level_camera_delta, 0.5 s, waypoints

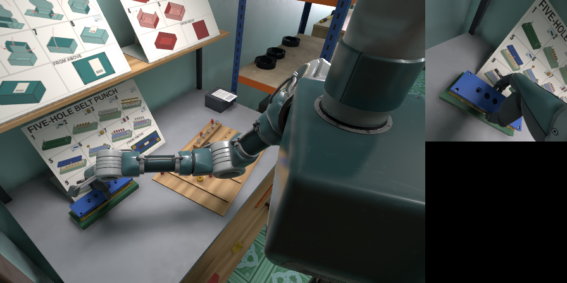R -349 674 511, -1 100 4, -79 -3 62, 52, tips 15 13 124, 24 80 125, 7 80 125, -10 42 56, -22 42 51. Base. Camera 736, 2 66 75, 100 -3 0

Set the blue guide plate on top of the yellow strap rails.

R499500500500500500485t503534492i498483497m499483495r500500500l501499501 B500500500
